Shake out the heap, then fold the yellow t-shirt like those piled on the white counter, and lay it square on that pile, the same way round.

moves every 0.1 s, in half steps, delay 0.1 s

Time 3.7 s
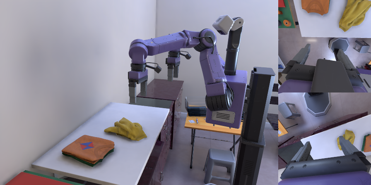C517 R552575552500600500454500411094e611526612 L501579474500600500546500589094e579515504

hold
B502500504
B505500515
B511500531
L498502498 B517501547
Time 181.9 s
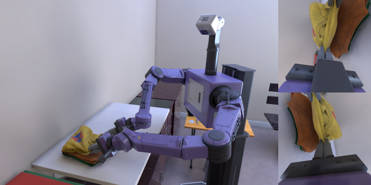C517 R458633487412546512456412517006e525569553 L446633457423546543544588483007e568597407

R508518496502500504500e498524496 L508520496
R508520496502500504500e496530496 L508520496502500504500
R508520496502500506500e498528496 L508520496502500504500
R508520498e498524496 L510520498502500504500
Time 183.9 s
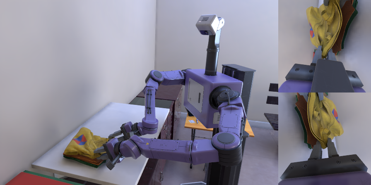C517 R467637484411543512459410516026e525575551 L455637453421543543541590484025e577598403

R539498485e504508490 L539498485500500500503
R532494487e504504492 L532496487
R528492489500500500504 L526494489
R520488491 L520490491
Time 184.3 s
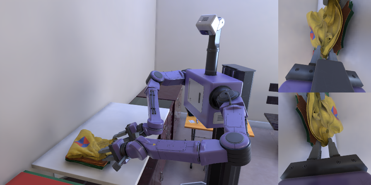C517 R473637481411543512459410516030e526575550 L461637451421543543541590484028e582596400

R516488493 L516486495
R510490496 L510488496
hold
hold
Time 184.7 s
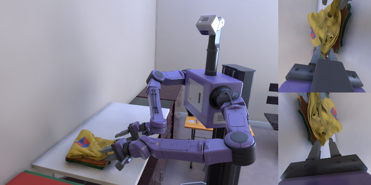C517 R475635480411543512459410516030e526574549 L463635450421543543541590484028e584595399

hold
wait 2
R514500500500496498500 L520500497500496496500
R526502501498492494497 L538502493498492494500
R536504501498488492500 L554502490496488490500
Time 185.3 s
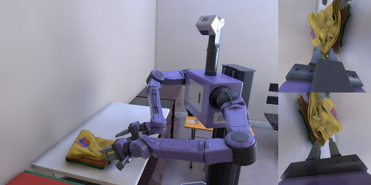C517 R476635480411544511458411515027e526574550 L465635450421545542542589485028e586594399

R538504501496486490500 L556502490496486490497
R534506501496486490500 L552506490496486490500
R528506501496486488497 L544508492498486490497
R522506499496486488500 L534510493496486490500
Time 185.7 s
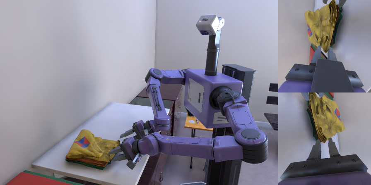C517 R482636481413549503452413514024e524572554 L474636448421550535548587486024e593591397

R516508499496486488492 L524508495496486488492
R512510498496490488500 L514510497496490488500
R508516500496494488493 L508512498497494486493
R504520500497498486500 L504518498498498486500
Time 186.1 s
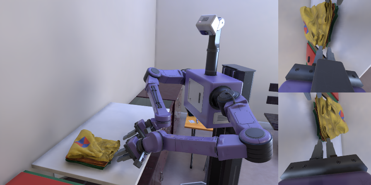C517 R484637480416554497446417512008e521572558 L477637447422555529555583488008e594590396

R504524498497500486492 L504524500497500486492
R502526498497500486500 L504528500497500486500
R502530500498500486500 L502528500497500486500
R500534502498500486500 L500532500497500486500
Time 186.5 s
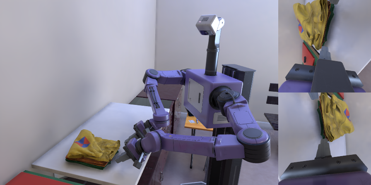C517 R485641480421561496439422514000e520575559 L477641447427562528561578487000e592590397

R498536502498500486500 L498536500498500486500e484518505
R498536500496500488500 L498538502498500488500e482514505
R494532502496500488500 L496534502498500488500e480518507
R490524504 L490524502496500490500e480510505
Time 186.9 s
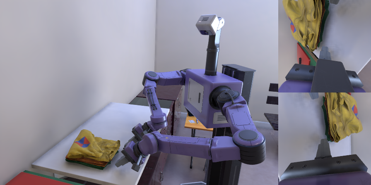C517 R484647480425566495434426514000e519579560 L477647447431567528566574486000e590593398

R482514505498500494500 L484514503
R478508505498500496500 L478506505498500496500
R478504505498500496500 L476502507
R480502505500502498500 L476502505500502498500
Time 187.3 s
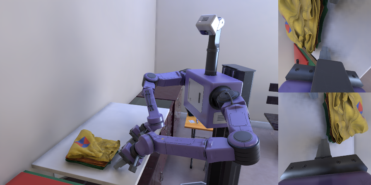C517 R481649481427569495431429515000e519581562 L474649448434570527569571485000e586594399

R484500503500504498500 L478500505500506498500
R486500503500506500500 L480500505500508500500
R490500502500508500500 L482498505500508500500
R490500502500508500500 L482500505500508500500
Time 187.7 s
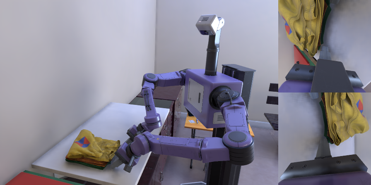C517 R479649481428569497432429517000e519581562 L471649449435570529568571483000e582595400

R492500502500508500500 L482498505500508500500
R492500502500508500500 L482500503500508500500
R492498502500510500500 L482498505500508500500
R492500504500510500500 L482500505500508500500
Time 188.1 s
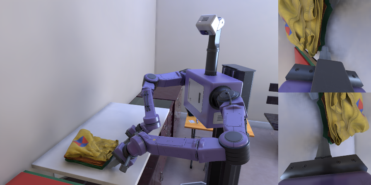C517 R477649482428569500432429520000e519582560 L468649449436570532568571480000e580595401

R492500504500508500500 L480498505500508500500
R492500504500508500500 L480500505500508500500
R492500502500508500500 L480500505500508500500
R490498502500508500500 L482500505500508500500
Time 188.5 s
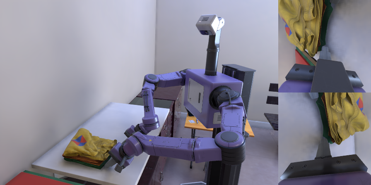C517 R476649482428569503433429524000e520582559 L465649450438570535567571477000e576596402

R490500502500508500500 L482500505500508500500
R490500502500508500500 L482500505500508500500
R490500502500508500500 L482500505500508500500
R494500502 L486500505
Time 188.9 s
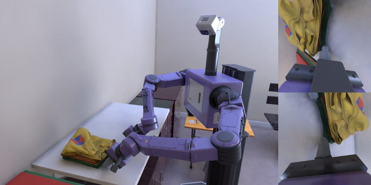C517 R474649482428569507434429526000e521583557 L462649451440570538566571474000e574597404

hold
hold
hold
hold
R510496496 L514498497500498502500
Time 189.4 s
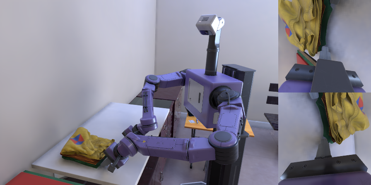C517 R474649482428569508435429527000e521583557 L461649451440570538566571473000e573597404

R520494493500498500500 L526494493498496502500
R524488491500496500500 L534490489498494502500
R522482493500494500510 L530482491498492502510
R512474498500488500506 L518474495498494500506
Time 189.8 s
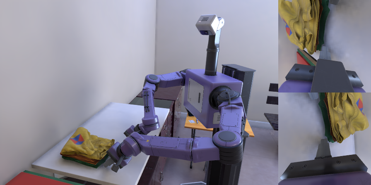C517 R477648481428569506434429526000e521581557 L465648450438570536565571474010e577595402

R504464502500484500507 L506466498498494500497e512494494
R498452504500480500500 L498454498498496502500
R494444506502480500504 L494446500
R490442506502478500500 L492442500500496504500
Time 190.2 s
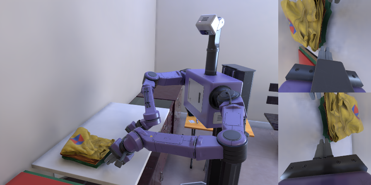C517 R477641482428569499432429520006e519577562 L466642449437570534566571475005e579594401

R486448507502478500507 L490444502500496502511
R478456509502476500500 L482452505500496502500
R470466511502472500506e484494551 L472460509500496504510
R456474512502470500500 L460468513500496504500
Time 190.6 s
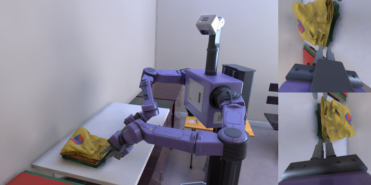C517 R475634483428569491430429510019e517573569 L463633450435569532565572477026e577592401

R445480514500468500507 L449472516500494506510
R441484516500468500500 L445476518500494504500
R441490516500468500500 L445484518500494504500
R443498514500468500500 L451494516
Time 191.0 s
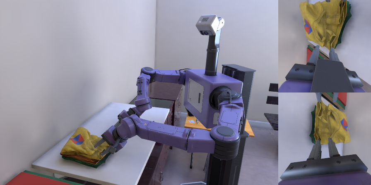C517 R466631485431569479430429497026e514574578 L455629452433567530564574479036e570592404

R446508510500470500500 L460504513500498502504
R452516506500470500500 L468514511500498502500
R458520503500472500503 L476520507
R468522503500478500500 L486522505
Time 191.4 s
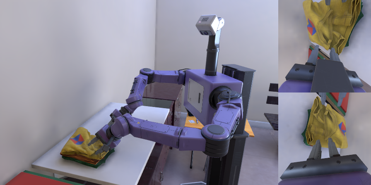C517 R458633486436570468431429485029e513578584 L449631454432567530564574479040e565593408

R476520501500486500500 L492522504
R484518501500492500500 L496520502e496514506
R488516500500494500500 L498520500
L500516500
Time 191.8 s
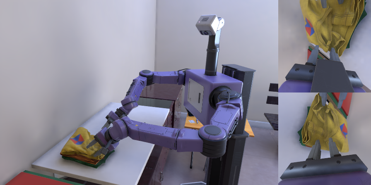C517 R454635486438570464432429480029e513581585 L448634455432567529564574479040e564595409

hold
hold
R500500500
L500502500
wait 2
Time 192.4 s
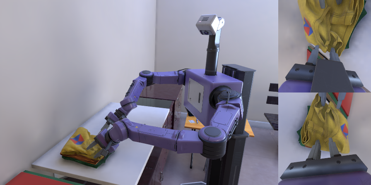C517 R454636486438570463432429480029e513581585 L448635455431567529563574479039e564595409

R498502500 L498502500
R494504502 L496502502
R490504504 L494504502
R486504505 L494504502
R482504505500498500500 L492504504
R480504505500496500500 L490504504
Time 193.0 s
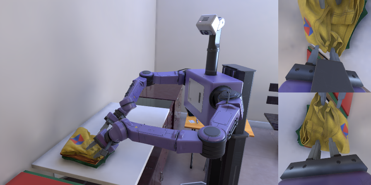C517 R452637487438570463432429480029e513582585 L447635455432567529564574479039e564595409

R478502505500494500500 L488504504
R476502507500494500500 L486504503
R474502507500494500500 L486504503
R474502505500494500500 L486504503
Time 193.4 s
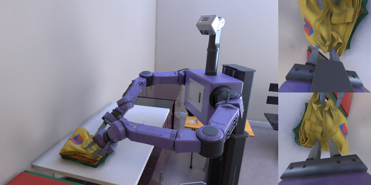C517 R449637488440570461433429478029e513582586 L446635456432567529564574479039e562595410

R476502503500494500500 L486504503
R478502501500494500500 L486504503
R480500499 L488504504
R478500497500496500500 L488504504
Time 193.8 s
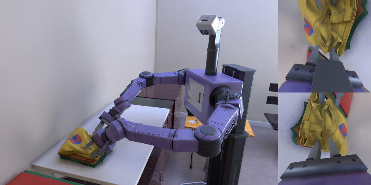C517 R446637488441570459434429475029e513583585 L444635456432567529564574479039e561595411

R480498493500496500500 L490502504
R480498493500496500500 L490502504
R486498494 L492502502
hold
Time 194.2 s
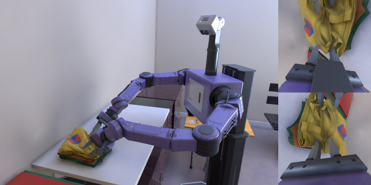C517 R443636488442570458434429474029e513584584 L443635457432567529564574479039e559595412

hold
R498500500
hold
hold
hold
hold
R498502500
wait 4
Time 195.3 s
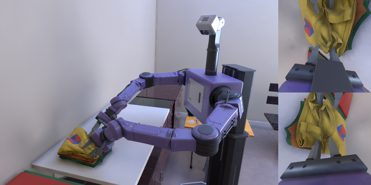C517 R442636487442570458434429474029e513584583 L443635457432567529564574479040e559595412

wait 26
R500504500
R504506500 L502504498
R508506502 L504504498
R512504502500502500500 L506504496
R516504505 L508504496
R518504503500504500500 L510504496
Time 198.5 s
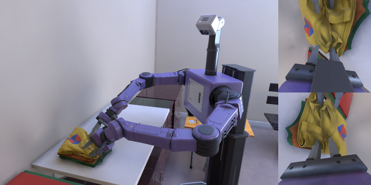C517 R443637488441569458434429474028e513584584 L443635457431567530563575479039e560595412

R520502503500504500500e500502510 L512504496
R520502501500504500500 L512504496
R520502501500504498500 L510504494
R520502499500504500500 L510504494e508506494
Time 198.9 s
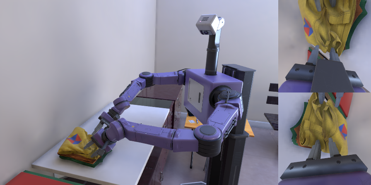C517 R446637488440569459434429476028e513584586 L445635456431566530563575480039e561595411

R520502497500506498500 L510504494
R522502497 L510504494
R520502495500506498500 L510504496
R520502495 L510504496
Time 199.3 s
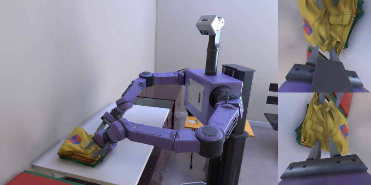C517 R450637488440569461433429478028e513583586 L446635456431566530563575480039e563596410

R516502495500506500500 L508504496
R512502496 L506502496
R510496496502504496500 L504498498498500496500
R506490496502502492500 L504492498498500492500
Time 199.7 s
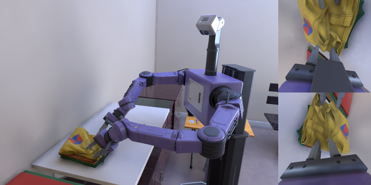C517 R452637487438569463433429479028e513583585 L447635455431566529563575480039e564595409

R504488496
hold
L500496500
hold
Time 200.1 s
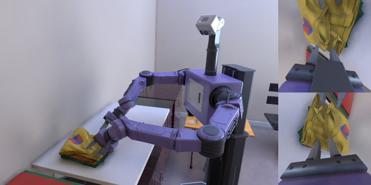C517 R453636487441572464430432479029e513581585 L448634455434569529566572479040e563594409

hold
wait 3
R502498502
hold
hold
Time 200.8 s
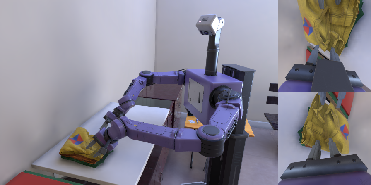C517 R453635487441572464430432479029e513581585 L448634455434569529566572479040e563594409

hold
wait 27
L498500502496500492500
L494502502493500486503
L490502504491498480500
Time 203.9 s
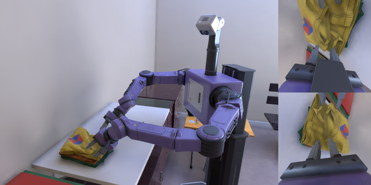C517 R453635487441572464430432479029e513581585 L448634455435570528567571478040e562594410

L488504506491498478500
L486502505493498482500
L486502505492498488500
L486502505494498492500
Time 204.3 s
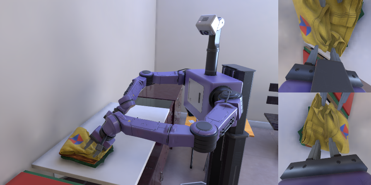C517 R453635487441572464430432479029e513581585 L445635456443578524575562476043e556592415

L486502505496498494500
L484500505496498494500
L484502505
hold
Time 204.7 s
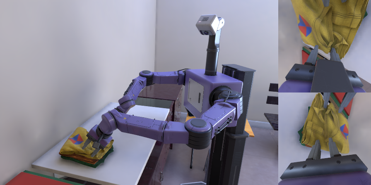C517 R453635487441572464430432479029e513581585 L443635456446581522577559475043e552591418

L494500502498500498500
hold
hold
hold
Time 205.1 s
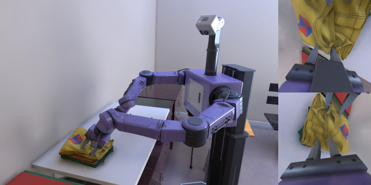C517 R453635487441572464430432479029e513581585 L442635457447582521578557475043e551590419

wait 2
L496500502
L492500504500500500493
L492502504
L494504502500500500494
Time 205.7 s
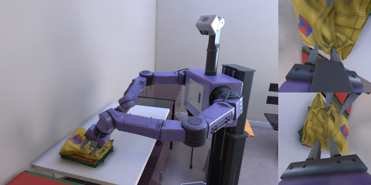C517 R453635487441572464430432479029e513581585 L441635457447582521578557474036e550590420

L500506500
L506506498500500500491
L508506498
L510506496500500500494e510512492
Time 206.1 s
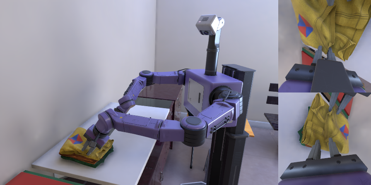C517 R453635487441572464430432479029e513581585 L441636457447582521578557474021e551591419

L508506496e508512494
L508506496500500500494e506506494
L508506498e506502494
L508506498500500500495
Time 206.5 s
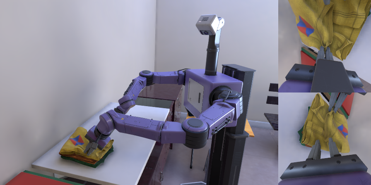C517 R453635487441572464430432479029e513581585 L442637456447582521578557474008e552592418

L508504498
R500500500 L508506496
hold
hold
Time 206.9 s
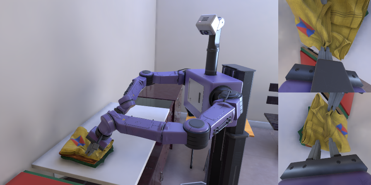C517 R453635487441572464430432479029e513581585 L444638456446582521578557475005e553592417

hold
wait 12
L500492500500500502500
L500484500502500506500
L500476500502500508500
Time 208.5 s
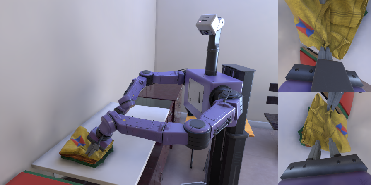C517 R453635487441572464430432479029e513581585 L444638456446581521577558475005e553592417

L502472500504500510500
L500468502504500510500
L500466502504500510500
L498466504504500510500
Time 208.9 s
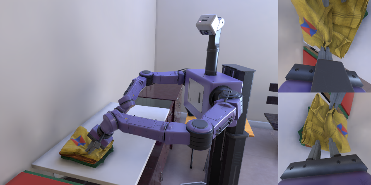C517 R453635487441572464430432479029e513581585 L444633456442578522574562476004e555591415

L498466502504500512500
L498466504504500512500
L500464504504500512500e510502490
L500464504504500512500
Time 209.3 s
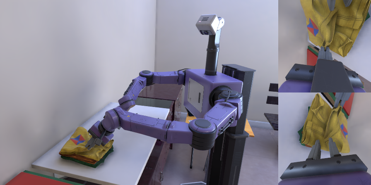C517 R453635487441572464430432479029e513581585 L444628457437574524570567477004e557590413

L500464504504500512500
L498462504504500512500
L498460504506500512500
L498458504506500512500
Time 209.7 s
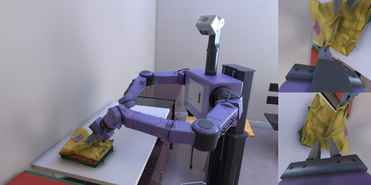C517 R453635487441572464430432479029e513581585 L444622457432569525566572478004e559590412

L498460504504500512500
L498470504
hold
hold
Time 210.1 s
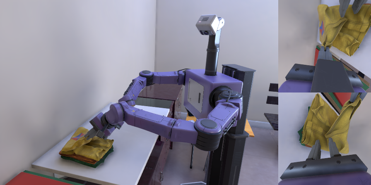C517 R453635487441572464430432479029e513581585 L443616458429565527562576480004e560589411

hold
hold
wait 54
R502498500496496506500 L498496504502500502500
R502496500492490512503 L496492506
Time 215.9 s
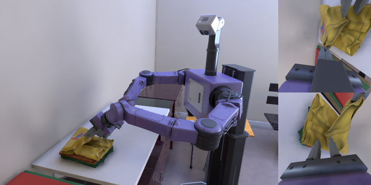C517 R453635487440571463430431479029e513581585 L443616458428564527561576480004e560589411

R502494500487486518500 L494488508
R502492500485486519500 L492484510500500502500
R502490500485486521500 L492484510500500504500
R502492500485486521500 L492486508
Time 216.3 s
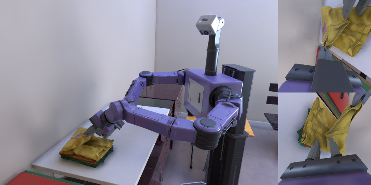C517 R453634487437562454439423480032e513584591 L442614459428563527560577480004e559588412

R502492500485486521500 L494488508
R502492500485486519504 L494486508502500502500
R504492500485486519500 L494486508502500502500
R504492500485486519500 L492486508
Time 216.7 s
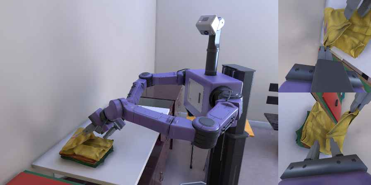C517 R453633487434551445450415482036e514587596 L441612460427562527559578481004e558587412

hold
R502496500 L496494504500500502500
Le498506502
hold
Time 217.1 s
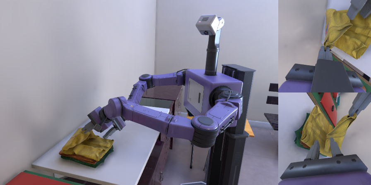C517 R454632487434545440456412484036e514590599 L440611461426562527559579481004e557587413

hold
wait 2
L502500500
hold
hold
